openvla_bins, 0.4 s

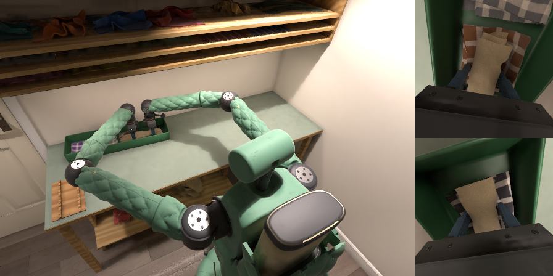R -369 -38 1515, -4 74 68, 37 64 -67, 62. L -483 -10 1477, -5 74 68, -37 -64 67, 62. Base. Camera 1045, 4 -74 -68

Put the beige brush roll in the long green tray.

127 126 130 128 129 129 178 127 126 129 128 128 128 180 128 128 128
